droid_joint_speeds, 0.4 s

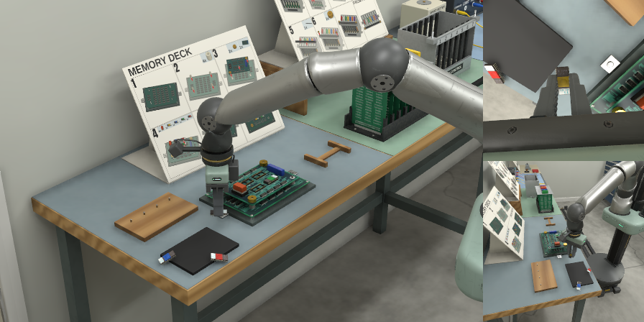R joints -35 53 -29 73 26 60 -21, 648 201 67, 1 -1 -100, 41 -91 1, 13. Torso joints 506. Base. Camera -7 1537 1004, 36 -80 -48, -92 -40 -2

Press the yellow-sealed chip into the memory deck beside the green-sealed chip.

[0.42, -0.35, 0.23, 0.44, -0.25, -0.18, -1.47, 1.00, -0.002, 0.000, 0.000, 0.000]
